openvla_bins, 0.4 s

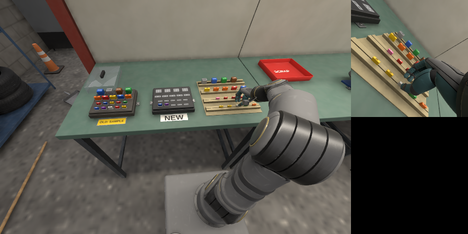R 314 -72 648, -2 54 84, -8 -84 53, 14, tips 12 26 104, 20 52 105, 5 53 105. Base. Camera 505, 0 -62 -78

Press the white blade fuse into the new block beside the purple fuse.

128 131 132 128 128 128 46 128 128 128 128 128 128 128 128 128 128 128 128
